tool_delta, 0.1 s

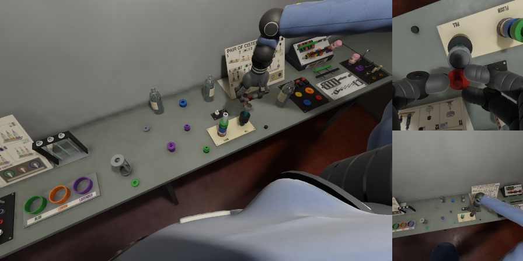R 255 678 625, 3 100 5, -100 4 -8, 15, tips 0 -21 159, 15 16 160, -15 16 161. Base. Head -21 57. Camera 892, 0 84 54, 100 0 0

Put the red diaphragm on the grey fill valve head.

R510501515499498500485t500503498i500497499m500498499 B500500500 E501500
